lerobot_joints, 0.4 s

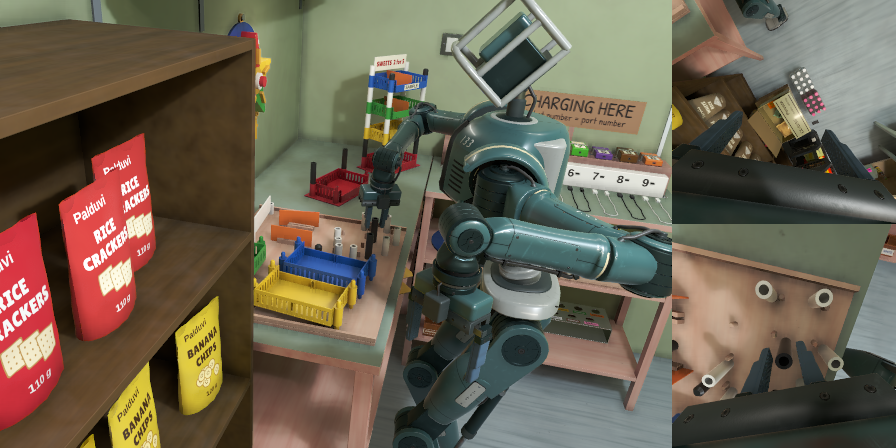R joints 79 53 -100 131 -113 88 145, 335 -209 888, 8 -14 -99, -90 -43 -1, 34. L joints 89 136 -78 119 -83 100 -143, 121 559 1044, 1 0 -100, -79 61 -1, 110. Torso joints 415. Base. Camera 156 1295 1580, 17 -89 -42, -97 -22 7
{"right_j1.pos": 78.8, "right_j2.pos": 53.3, "right_j3.pos": -99.5, "right_j4.pos": 130.8, "right_j5.pos": -113.3, "right_j6.pos": 87.9, "right_j7.pos": 144.5, "right_grip.pos": 31, "left_j1.pos": 89.2, "left_j2.pos": 135.9, "left_j3.pos": -77.6, "left_j4.pos": 119.3, "left_j5.pos": -83.3, "left_j6.pos": 99.6, "left_j7.pos": -143.3, "left_grip.pos": 100, "t1.pos": 415.5, "forward.pos": 0.0, "left.pos": 0.0, "turn_left.pos": 0.0}

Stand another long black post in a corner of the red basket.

{"right_j1.pos": 78.8, "right_j2.pos": 53.3, "right_j3.pos": -99.5, "right_j4.pos": 130.8, "right_j5.pos": -113.2, "right_j6.pos": 88.0, "right_j7.pos": 144.5, "right_grip.pos": 6, "left_j1.pos": 89.2, "left_j2.pos": 135.9, "left_j3.pos": -77.6, "left_j4.pos": 119.3, "left_j5.pos": -83.3, "left_j6.pos": 99.6, "left_j7.pos": -143.3, "left_grip.pos": 100, "t1.pos": 415.5, "forward.pos": -0.1, "left.pos": -0.1, "turn_left.pos": 0.0}
